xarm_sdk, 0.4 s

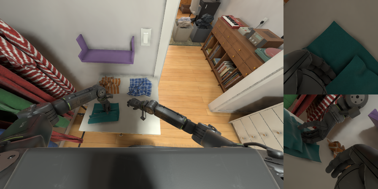R 434 88 887, 16 30 -94, 44 83 34, 30, tips 13 18 105, 18 61 105, 3 61 105, -11 61 103, -23 62 91. L 412 272 849, -75 -9 -65, -64 -8 76, 29, tips 13 -18 104, 17 -60 105, 4 -59 104, -11 -61 102, -23 -63 92. Base. Head 0 57. Camera 131 17 1547, 53 -1 -85, 0 -100 1
right.set_servo_cartesian([433.7, 88.2, 887.3, 160.2, 0.1, 152.0])
right.set_gripper_position(320)
right.move_thumb(12.6, 17.9, 104.5)
right.move_index(17.6, 60.8, 105.3)
right.move_middle(3.2, 60.8, 105.1)
right.move_ring(-10.8, 61.4, 102.6)
right.move_little(-23.1, 62.4, 91.4)
left.set_servo_cartesian([412.0, 271.6, 848.7, 130.5, 0.0, -82.9])
left.set_gripper_position(306)
left.move_thumb(12.6, -18.1, 104.2)
left.move_index(17.3, -60.2, 104.9)
left.move_middle(3.6, -59.2, 104.5)
left.move_ring(-10.8, -60.6, 102.3)
left.move_little(-23.3, -62.7, 91.6)
base.move(0.0, 0.0, 0.0)
head.move(0.1, 57.3)

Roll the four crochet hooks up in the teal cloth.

right.set_servo_cartesian([433.7, 88.2, 887.3, 160.1, 0.1, 152.0])
right.set_gripper_position(322)
right.move_thumb(12.7, 17.7, 104.5)
right.move_middle(3.2, 60.9, 105.0)
right.move_little(-23.1, 62.6, 91.4)
left.set_servo_cartesian([403.7, 271.7, 848.8, 130.3, -0.1, -82.9])
left.set_gripper_position(318)
left.move_thumb(12.8, -18.2, 104.2)
left.move_index(17.3, -60.3, 104.9)
left.move_middle(3.9, -62.4, 105.4)
left.move_ring(-10.8, -60.2, 102.3)
left.move_little(-23.0, -62.8, 91.3)
base.move(0.0, 0.1, 0.0)
